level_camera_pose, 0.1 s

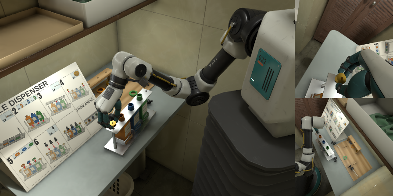R -128 653 659, 2 100 -2, -65 0 -76, 18, tips 15 29 124, 24 63 125, 6 61 125, -10 43 56, -22 42 51. Base. Camera 808, 0 63 77, 100 0 0
R468663415502600498435500424018t500500500i500500500m500500500r500500500l500500500 B500500500

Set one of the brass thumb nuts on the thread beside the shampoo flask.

R468664415502600498435500424004t501512497i499493498m500496498l501499500
